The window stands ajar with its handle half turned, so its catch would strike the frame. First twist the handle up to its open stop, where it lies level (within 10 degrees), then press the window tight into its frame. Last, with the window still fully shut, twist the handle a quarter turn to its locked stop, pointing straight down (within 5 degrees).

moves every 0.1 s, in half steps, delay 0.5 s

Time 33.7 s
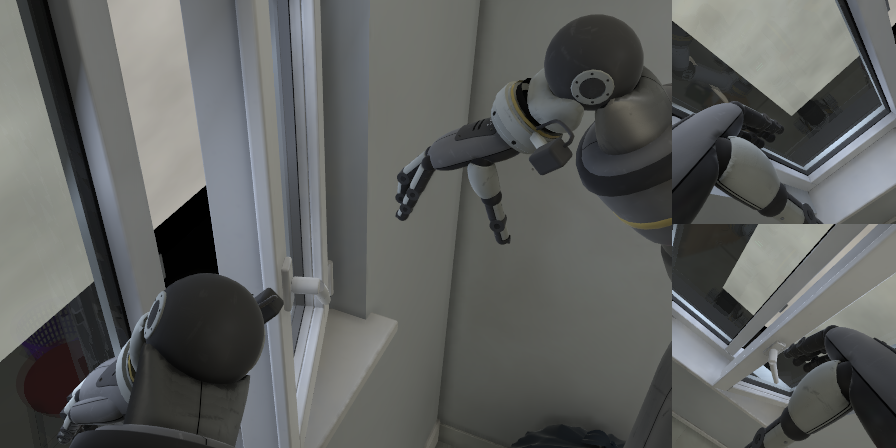C536 R528604395500600500411500545081t513490603i518589604m503590605r489590602l476588586e594624380 L460626349500600500589500455081t513510603i518411604m503411605r489410602l476412586e473619268

hold
R499508506500502504500t500503501i500497501m500496500r500496500l500497501
R500522515499506513500t500507501i500493501m500493500r500493500l500495503
R501542527498510523500t500510501i500490501m500490500r500490500l500493504
R500560538498514532500t500511500i500490500m500489500r500490500l500494503
R500568544498516539500t500511500i500490500m500489500r500489500l501494503
R495570544499516539500t500511500i500490500m500489500r500489500l501493502
R493570543499516539500t500507500i500497500m500498500r500494500l500492502
R494570541498516539500t501523497i500489499m500494499r500496500l500493501
R493566539498514537500t500501500i500499500m500498500l499501499
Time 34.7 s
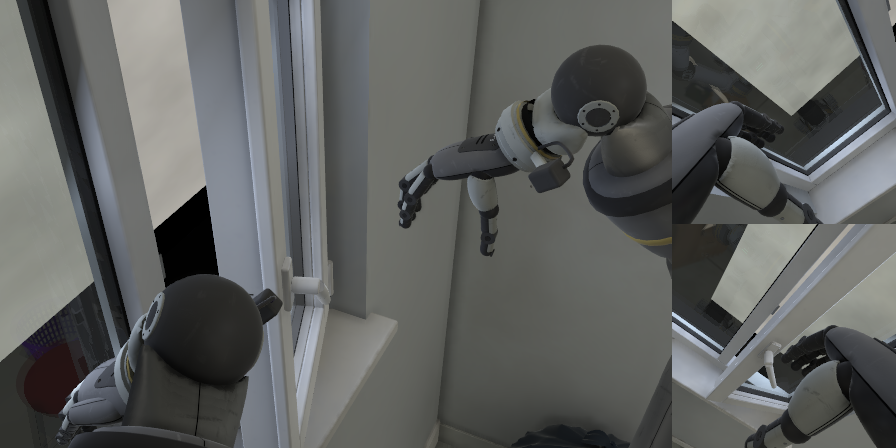C536 R527611399488599500414489550070t513498605i518580606m503581605r490581602l476582589e599630384 L460626349500600500589500455081t513510603i518411604m503411605r489410602l476412586e473619268

R491558533498512532500t500506500i500496500m500496500l499501498
R488554530499512530500t500491501i500502500m500499500l500500499e376638582
R485558533498514532500t500495500l500501499e356646559
R485564537498516539500l500501499e376644524
R486568540497518540500e406640494
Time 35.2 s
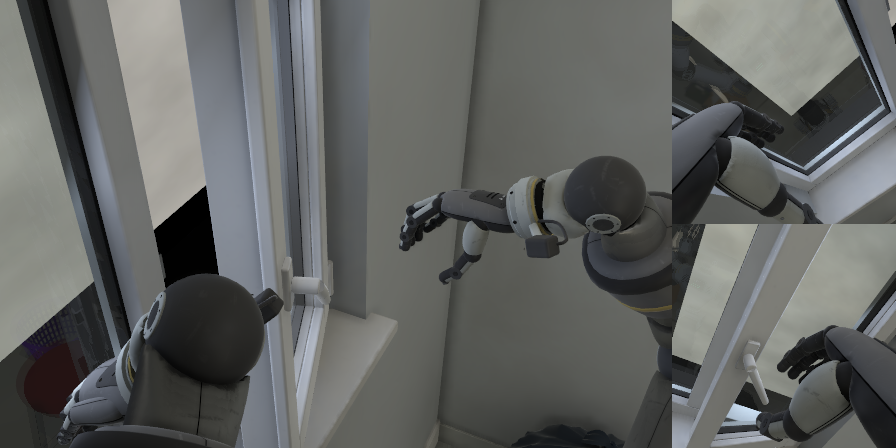C536 R525630411452588503432461562036t513519604i518566605m503569605r490569602l478568593e607662402 L460626349500600500589500455081t513510603i518411604m503411605r489410602l476412586e473619268

R486568540497518540500e422638473
R481564540497518540500e425632457
R476562537497518540500
R471560535497520540500
R471554533499520541500
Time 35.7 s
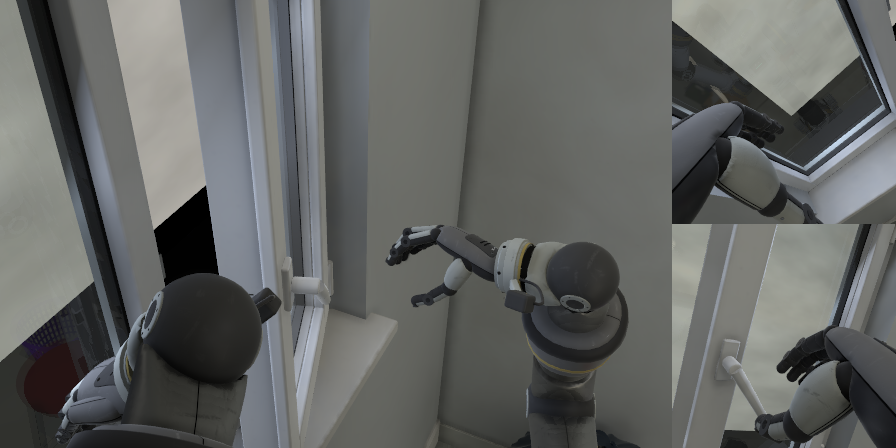C536 R521644420426566509457443570043t513512604i518567605m503567605r490568602l477570592e577701419 L459626350500600500589500455081t513510603i518411604m503411605r489410602l476412586e473619268

R476542524498516532500
R480530515498510523500
R490516508
R497506503500502504500
hold
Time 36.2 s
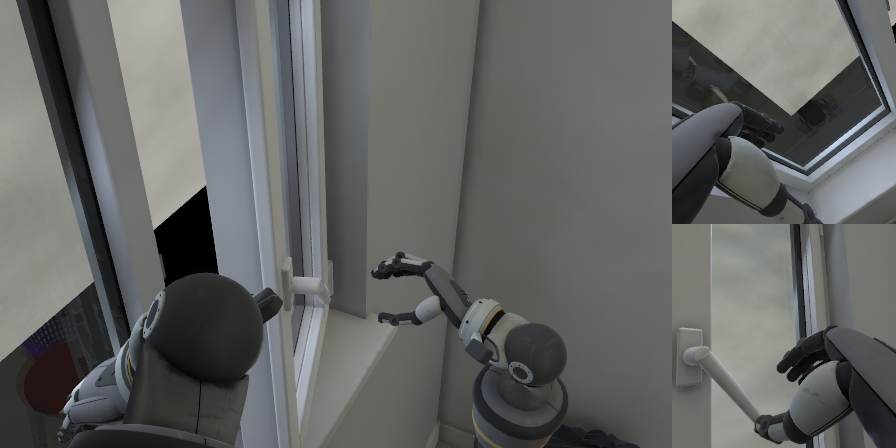C536 R514660430409534522495435576043t513511604i518567605m503567605r490568602l477570591e556737406 L460626350500600500589500455081t513510603i518411604m503411605r489410602l476412586e473619268

hold
R472502509
R444508516
R431512521
R433510522501500498500
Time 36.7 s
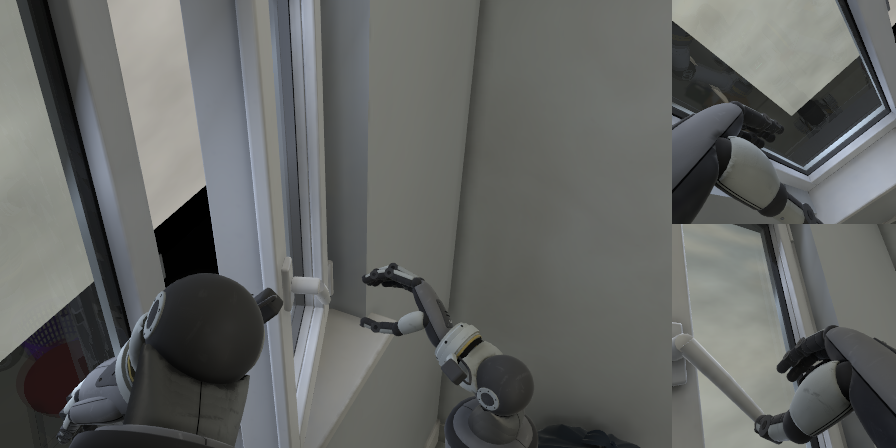C536 R511665433406520528510436576043t513511604i518567605m503567605r490568602l477570591e547750393 L460626350500600500589500455081t513510603i518411604m503411605r489410602l476412586e473619268

R444504525
R459498527
R478490529
R495480529502500501500
R505472527516500499500
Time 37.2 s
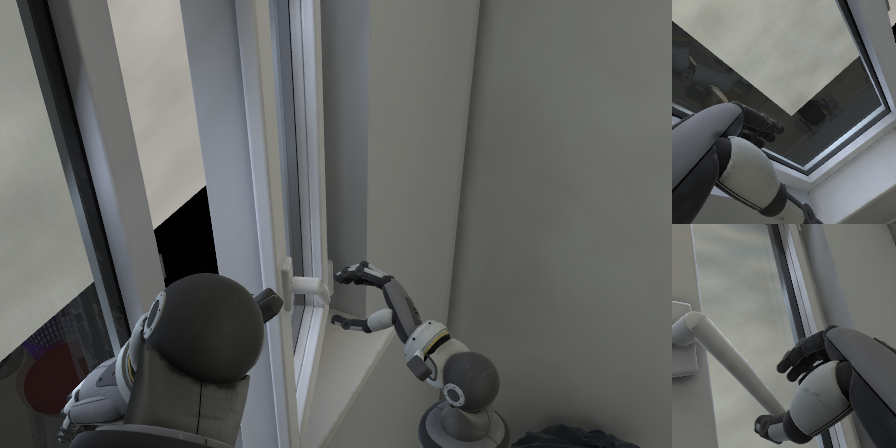C536 R499667437406520528509436576043t513511604i518567605m503567605r490568602l477570591e542751391 L460626350500600500589500455081t513510603i518411604m503411605r489410602l476412586e473619268

R507464523532500497500
R509454524544500496500t500509500
R510442527550500497500t501516500
R509436519553500496500t502519500
R509432509555500495500t501521500e554458545
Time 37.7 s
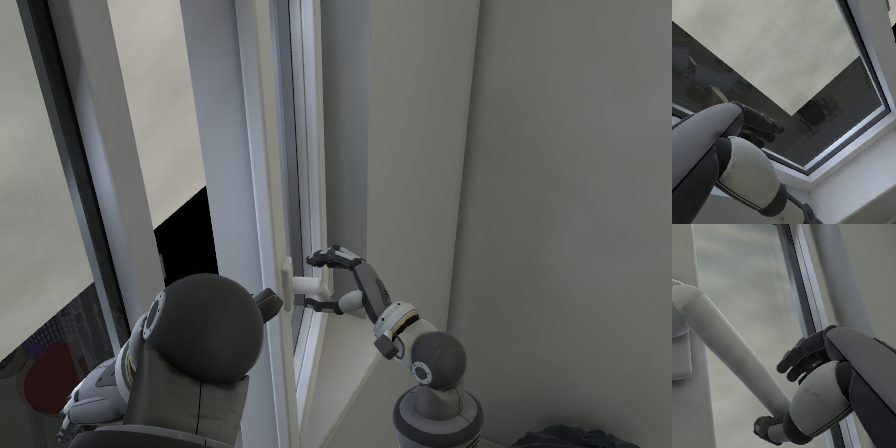C536 R492664444406520528509434575048t512506604i518567605m503567605r490568602l477570591e538747393 L459626349500600500589500455081t513510603i518411604m503411605r489410602l476412586e473619268

R507430499555500495500t501524500
R508428493554500497500t502526499
R509438486548500496500t503528499
R510446483537500497500t503530498
R510454483521498498500t502531497
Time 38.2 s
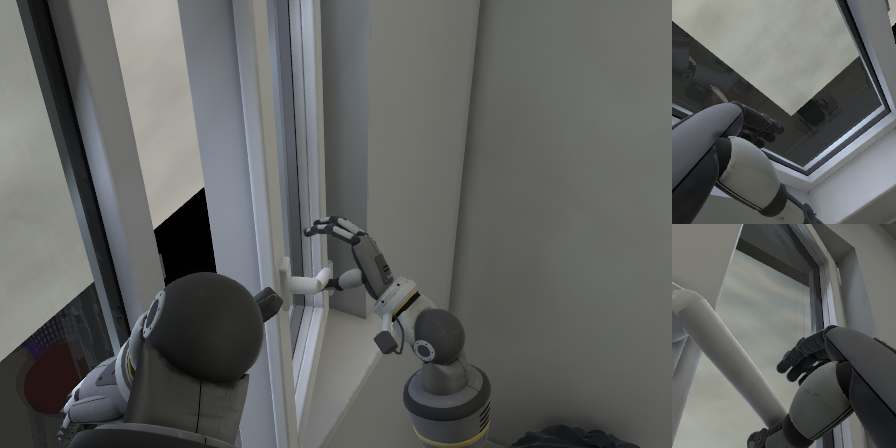C536 R491654448407512535504409541056t512498604i518567605m503567605r490568602l477570591e549744399 L460626350500600500589500455081t513510603i518411604m503411605r489410602l476412586e473619268

R509460485509498500500t502531497
Rt502531497
Rt503531497
R510474487
Rt504532497
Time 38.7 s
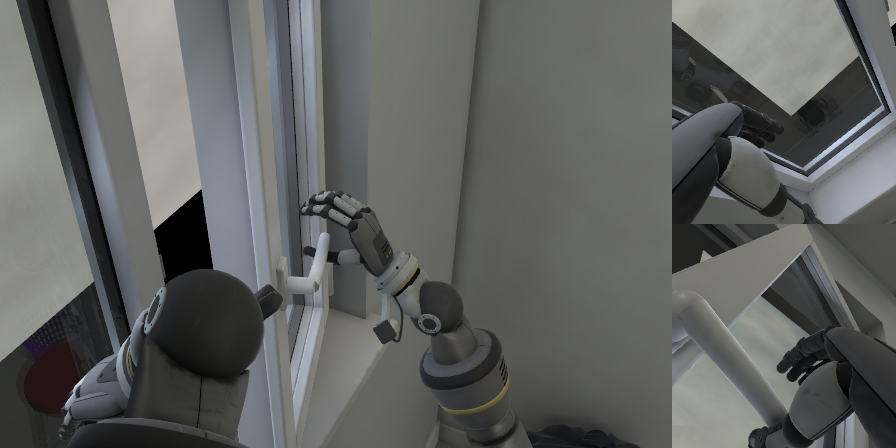C536 R491644448407501538500400502054t512501604i518567605m503567605r490568602l477570591e565734408 L459626351500600500589500455081t513510603i518411604m503411605r489410602l476412586e473619268

R508478488t504533497
R493492501501500498500
R478508514500500496500t503532497
R467522513499502493500t502530497
R464530512499504493500t499524497
R465528510499506493500t498516497
R465524508497510492500t498506499
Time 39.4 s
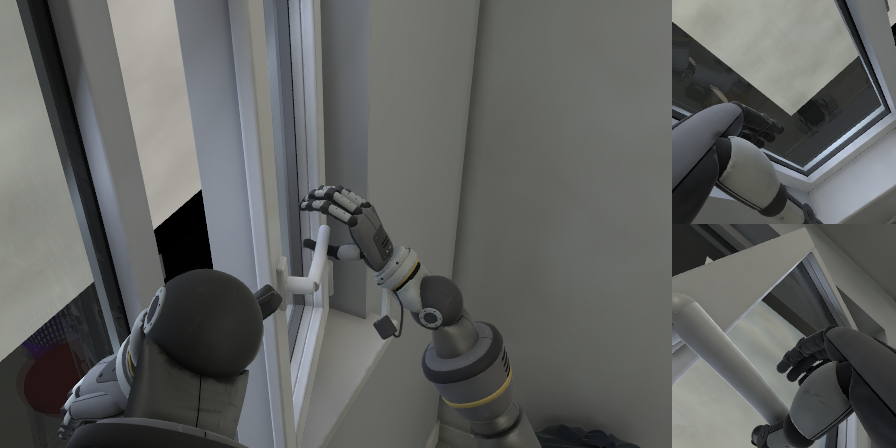C536 R491643448407500537500400500051t511504604i518567605m503567605r490568602l477570591e567731409 L459626351500600500589500455081t513510603i518411604m503411605r489410602l476412586e473619268

R462518507497514492500t498489502
R457512507498518495500t498480503
R455508512498518495500t499481502
R455506512498518495500t500487500
R452508513498518495500t500494500
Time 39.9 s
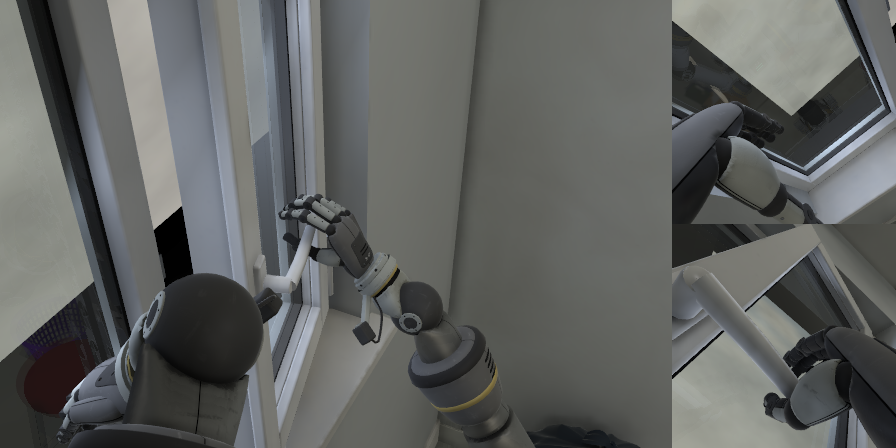C536 R483648451408503540497400500022t515532602i518567605m503567605r490568602l477570591e565732409 L459626350500600500589500455081t513510603i518411604m503411605r489410602l476412586e473619268

R456508515498518495500
R463508514498516495500
R470506513498512495500
R477506511500510496500
R482506509499508497500
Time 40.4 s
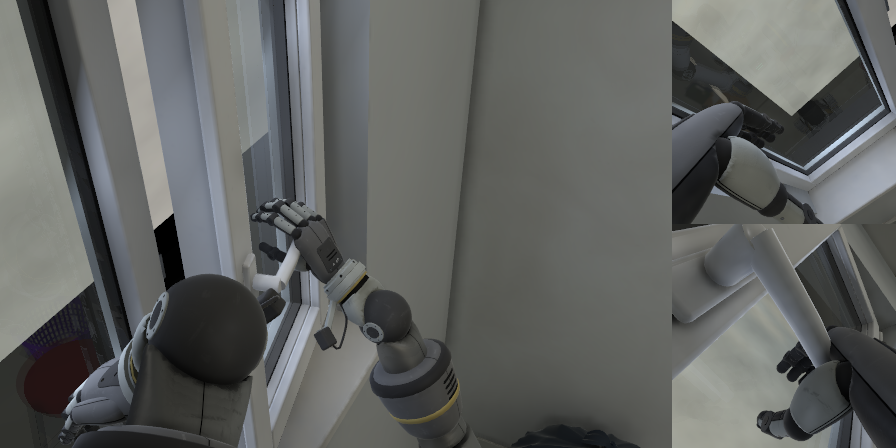C536 R473651453416508553492400502041t513514604i518567605m503567605r490568602l477570591e547736405 L460626349500600500589500455081t513510603i518411604m503411605r489410602l476412586e473619268

R486506507499506497500
R488506508
R490506507500502500500
R490506507500502500500
R489506506500502500500
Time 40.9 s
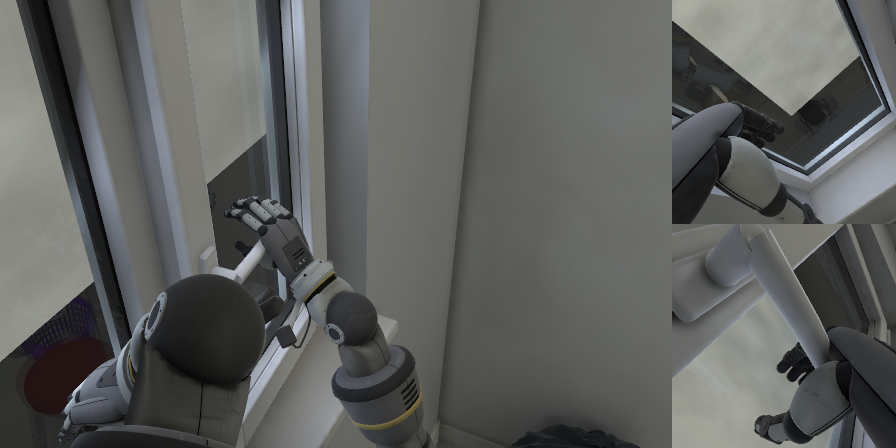C536 R465652457424512563488401505044t512511604i518567605m503567605r490568602l477570591e533735402 L460626349500600500589500455081t513510603i518411604m503411605r489410602l476412586e473619268

R488506508
R488506508
R490506508
R490506508
R490508508
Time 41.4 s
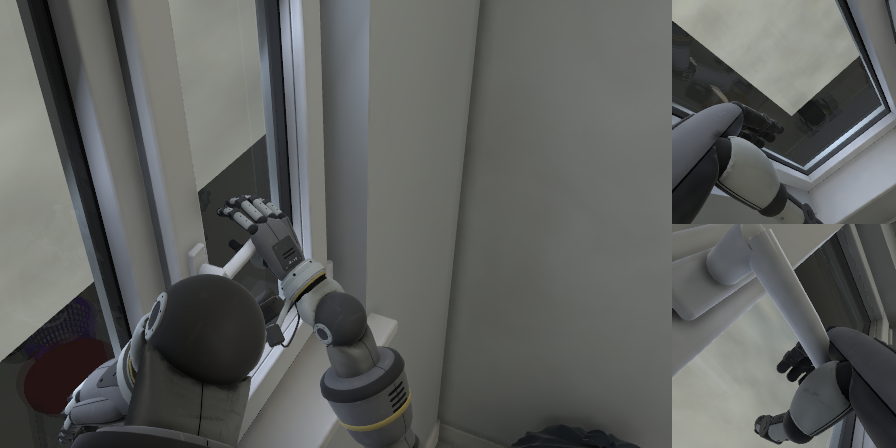C536 R463652458426514566487401506044t512511604i518567605m503567605r490568602l477570591e529735400 L460626349500600500589500455081t513510603i518411604m503411605r489410602l476412586e473619268

R492508507
hold
hold
hold
Re525496514
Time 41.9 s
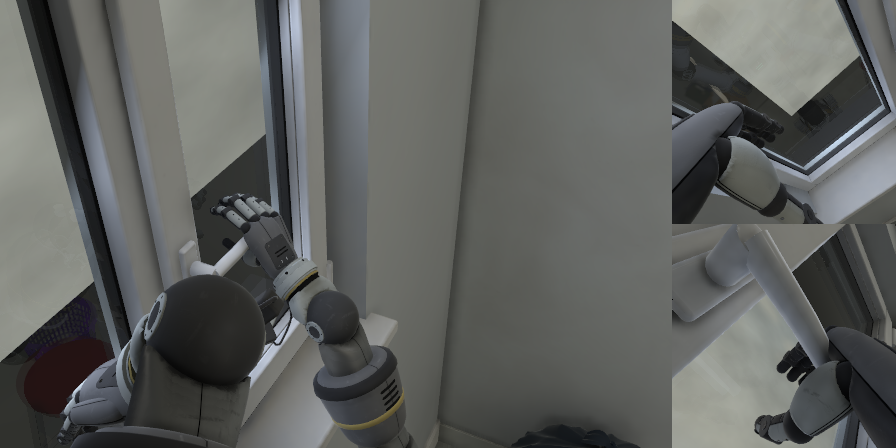C536 R460652459426514566487401506044t512511604i518567605m503567605r490568602l477570591e528734400 L460626349500600500589500455081t513510603i518411604m503411605r489410602l476412586e473619268

Re550490530
R495508506e560484537
Re558478536
Re556476532
Re555472530
Re551468528
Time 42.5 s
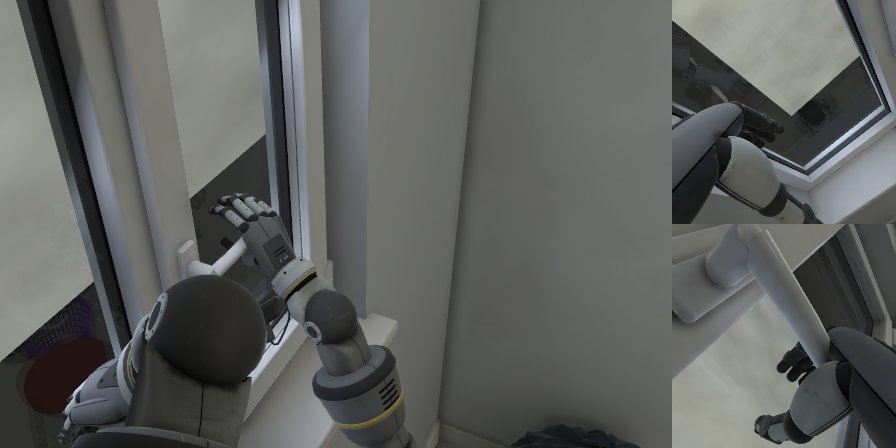C536 R460652459426513566487401506044t512511604i518567605m503567605r490568602l477570591e529733401 L460626349500600500589500455081t513510603i518411604m503411605r489410602l476412586e473619268

Re547464526
R495506506e546462524
Re545458523
Re544456520
Re540454519
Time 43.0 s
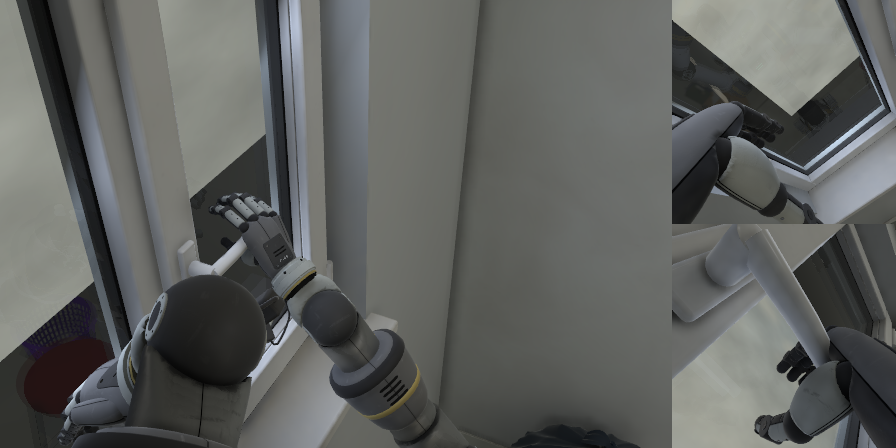C536 R460652459426513566487401506044t512511604i518567605m503567605r490568602l477570591e544727410 L460626349500600500589500455081t513510603i518411604m503411605r489410602l476412586e473619268

R497506503500500500500e537454515
R511504496505500503500e537478506
R527502484512498508500e537506497
R538502469515498509500e535526490
R543506465515500509500e535536486
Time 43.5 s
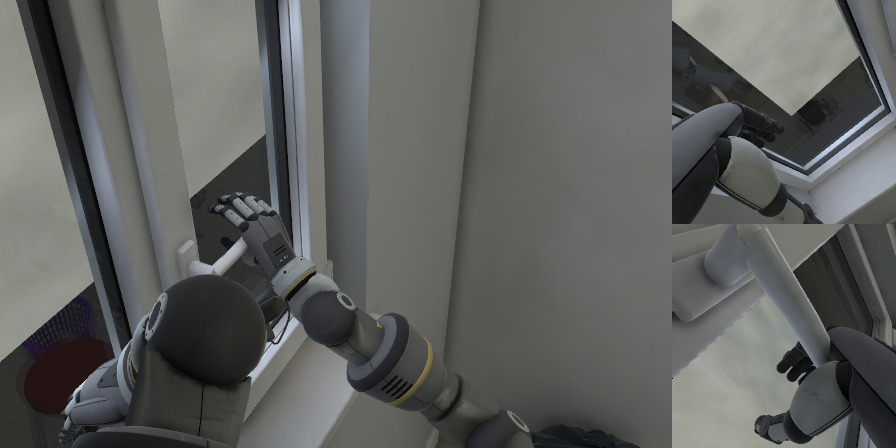C536 R460652459426513566487401506044t512511604i518567605m503567605r490568602l477570591e557716417 L460626349500600500589500455081t513510603i518411604m503411605r489410602l476412586e473619268

R528516478515500507500
R506526496509500504500
R494530508
R489532510499500502500
R484540506486498507500r500498500
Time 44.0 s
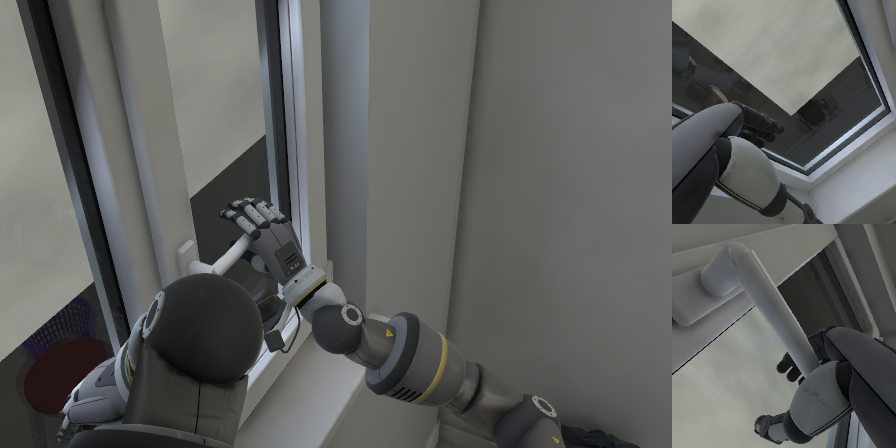C536 R464652456426505566492400499044t512511604i518567605m503567605r490568602l477570591e567713418 L459626350500600500589500455081t513510603i518411604m503411605r489410602l476412586e473619268

R478552501470496513500i500491501r500495500
R470564493459496516500i500487501m500498500r500491500l501496501
R467572485456494519500i500484501r500488499l502494501e461556471
R461572475453492520500i500481501m500496500r501487499l503493501e454558466
R459570465452492522500i500479500m500495500r501486499l503492502e447560458
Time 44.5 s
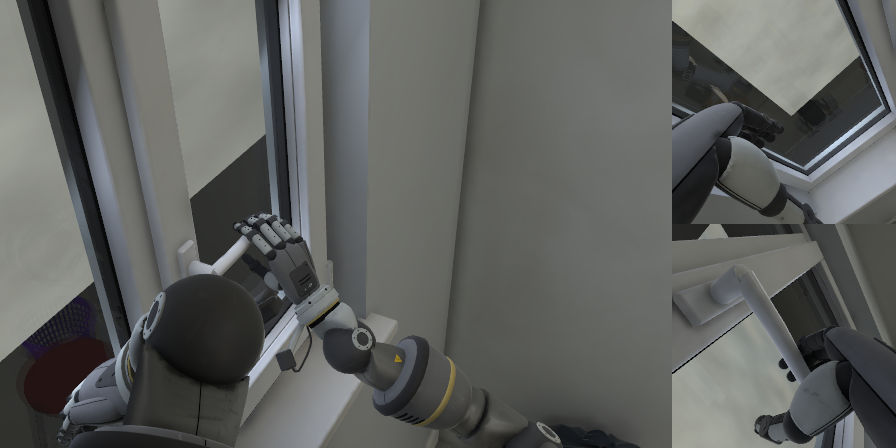C536 R468656453426497567497400492047t512511604i518575605m503568605r489572602l477572591e567723414 L460626349500600500589500455081t513510603i518411604m503411605r489410602l476412586e473619268

R455566455452492522500i500476500m500495500r501486499l504492502
R452560447455492521500i500475500m500495500r501485499l505492501
R451550440455492521500i500474499
R449542434456492524500i500473499r501488499e424542441
R447534429459492523500i500472498l505497500e422534440
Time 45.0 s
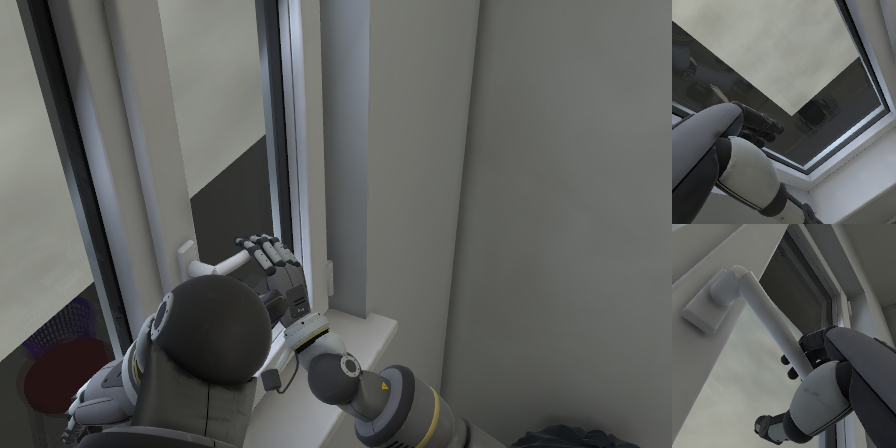C536 R466665450423505564514404524051t512511604i518579604m503570605r489575602l474574591e558733409 L461625349500600500589500455081t513510603i518411604m503411605r489410602l476412586e473619268

R448526427459494521500i500471498l505499500e419526438
R449518430465494519500i500470497m501500500r500494498
R451512435471494515500i500468497m500502500l504501499
R455508440474496512500r500497499l503501499e446498464
R459504446478496510500m500502500r500499500l502502499e455492474
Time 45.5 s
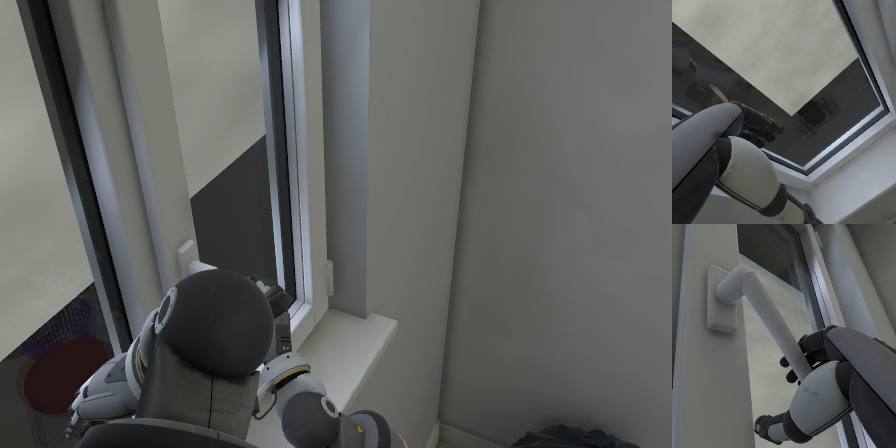C536 R461674440418511557533428561047t512511604i517576604m503566605r490566602l476567592e542745397 L461626350499600500589500455081t513510603i518411604m503411605r489410602l476412586e473619268

R461504451484496506500i501468496m500501500r499500500e461494475
R462506454488496501500r499501500l501502500
R463506456r499502500l499502500
R464508459i500467496l498502500
R464508459503498497500r500502501
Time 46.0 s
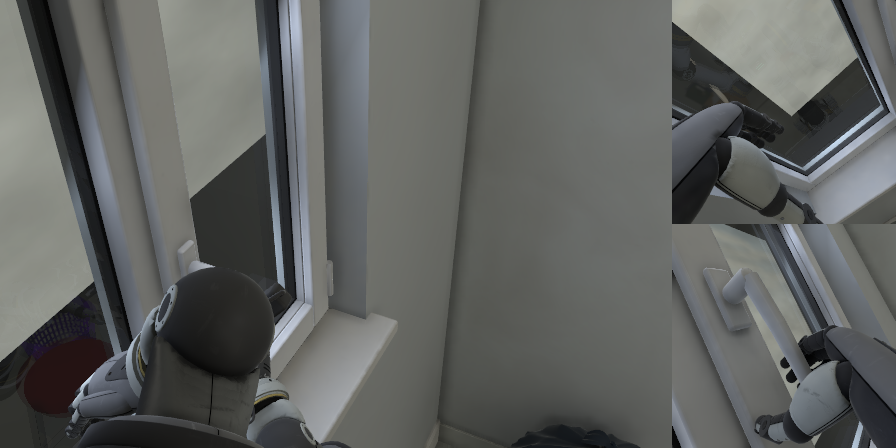C536 R455676429415512551543459581047t512511605i517575605m503567605r490562601l480567592e525748385 L461626351499600500589500455081t513510603i518411604m503411605r489410602l476412586e473619268

Rl498500500
R466506460504496495500i499465496r500501501l499500500
Rr500501500
hold
R467506463t500497500i499466497m500503500r500504500l500502500
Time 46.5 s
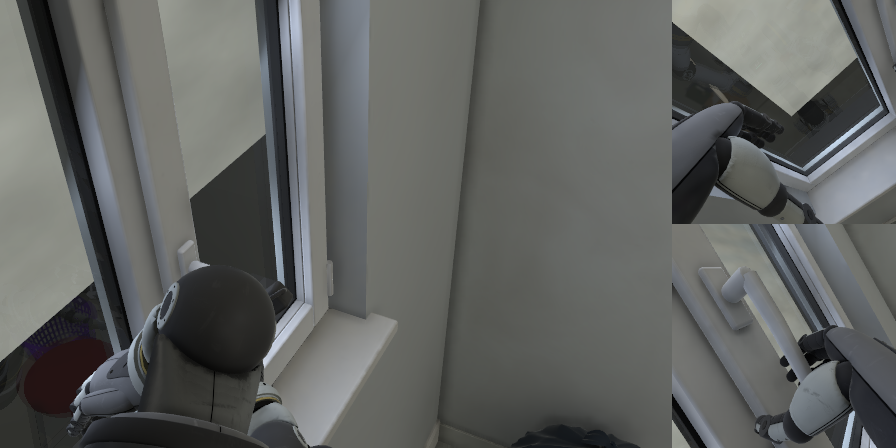C536 R454676426414513549544471585048t512511605i518576604m503567605r489565601l479569592e519747382 L461626351499600500589500455081t513510603i518411604m503411605r489410602l476412586e473619268

R477504483t500493500i499469498m500507500r500507500l500506500
R489502504t500490500i500473500m500510500r500510500l500507499
R498500514498498499500t500489500i500480502m500511500r500510500l500507498
R503500512490500502500t500489500i500488502m500511500r500511500l500508496e500494509
R521498498t500489499i500501503m500511500r500511500l499511495
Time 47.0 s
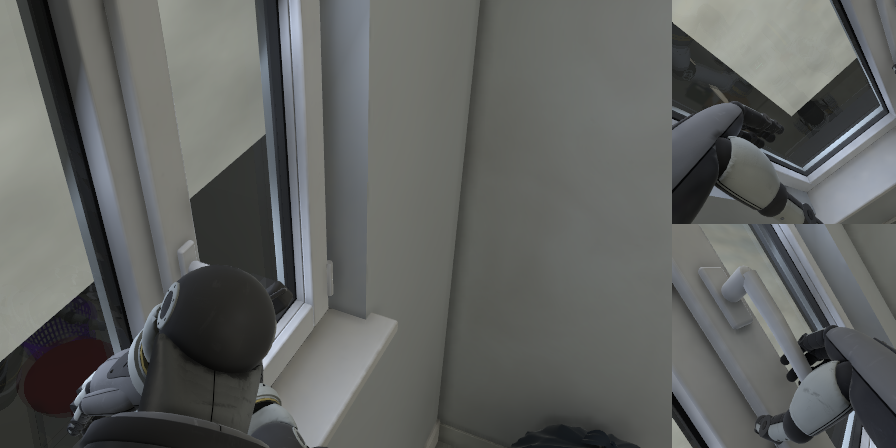C536 R454676426414513549544471585049t512511604i518578604m503568605r489568602l477570592e519747381 L461626351499600500589500455081t513510603i518411604m503411605r489410602l476412586e473619268

R543496483497498501500t500492499i500510502m500509500r500509500
R568504477498490499500i500516499l500506497
R585518482495482496500t500498499i500518497l500504498e567528511
R598534503494476495500i499518496e600532518
R602542523494472495500e621532514
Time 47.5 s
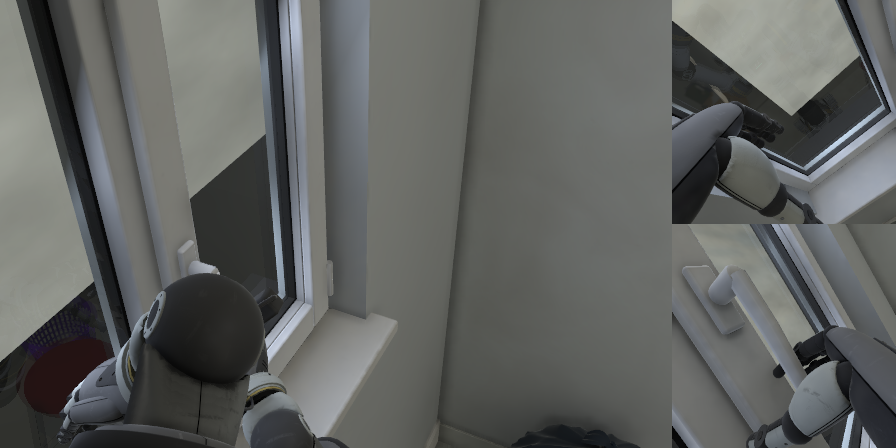C536 R455675430413514548544475586063t512496605i518561607m503583605r489583603l477579590e521746384 L459626350500600500589500455081t513510603i518411604m503411605r489410602l476412586e473619268

R590542533494474495500i500508498e618526506
R573534534495478496500
R541520521496486498500i500502499
R514508509498494499500
hold
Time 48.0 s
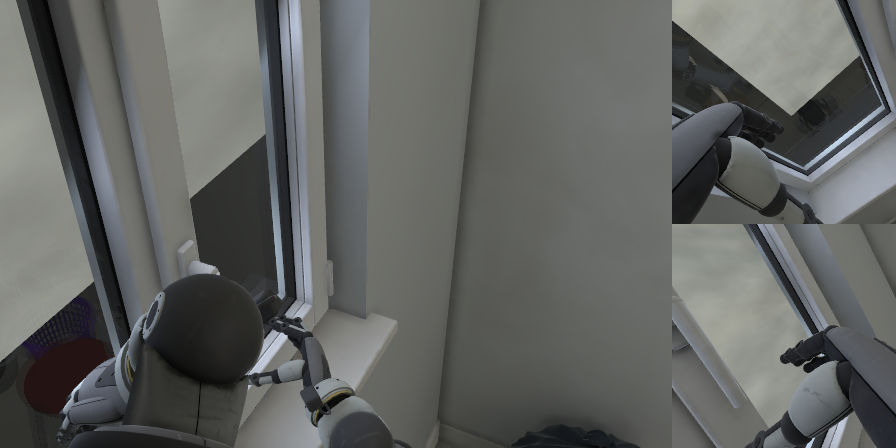C536 R477680427408517534530477593081t512490603i518584606m503590605r489590603l476588586e535752386 L459626350500600500589500455081t513510603i518411604m503411605r489410602l476412586e473619268

hold
hold
hold
hold
hold
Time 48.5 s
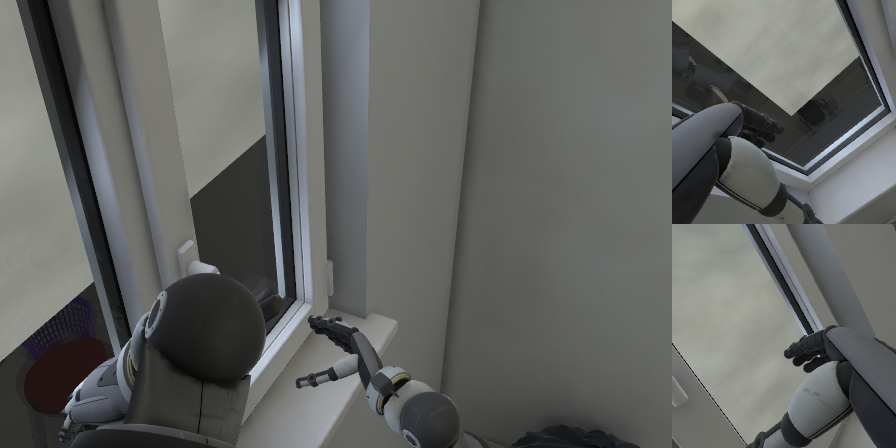C536 R490687432404521520516480597081t512490603i518589604m503590605r489590603l476588586e556756386 L460626350500600500589500455081t513510603i518411604m503411605r489410602l476412586e473619268

hold
hold
hold
hold
hold
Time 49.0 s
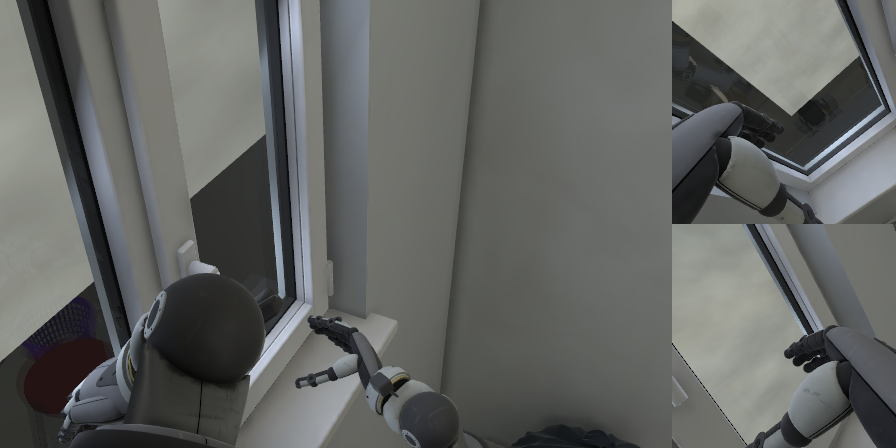C536 R489687432404521520516480597081t512490603i518589604m503590605r489590603l476588586e556756386 L460626350500600500589500455081t513510603i518411604m503411605r489410602l476412586e473619268

hold
hold
hold
hold
hold
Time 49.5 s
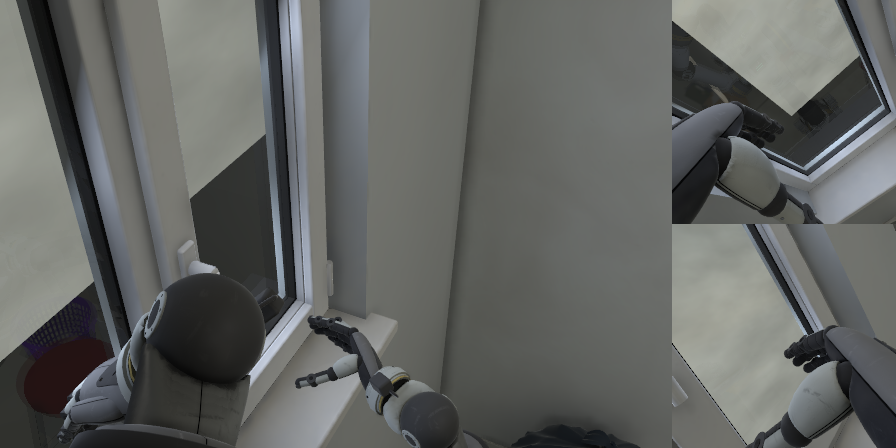C536 R489687432404521520516480597081t512490603i518589604m503590605r489590603l476588586e556756386 L460626350500600500589500455081t513510603i518411604m503411605r489410602l476412586e473619268

done
